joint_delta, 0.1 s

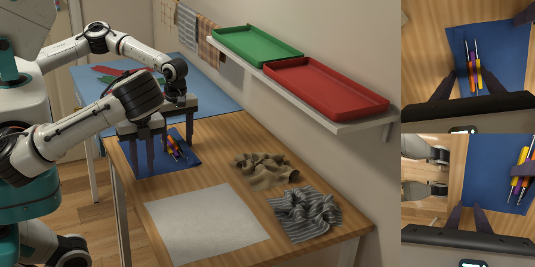R joints 123 22 -117 114 -66 67 -10, 370 -69 806, 0 0 -100, 100 0 0, 32. L joints 105 11 -108 75 -72 81 -30, 515 39 795, 0 0 -100, -100 0 0, 72. Torso joints 197. Base. Camera 96 -1138 1554, 34 80 -50, 92 -39 0

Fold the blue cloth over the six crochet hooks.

L499499500496500501497497 B500500500
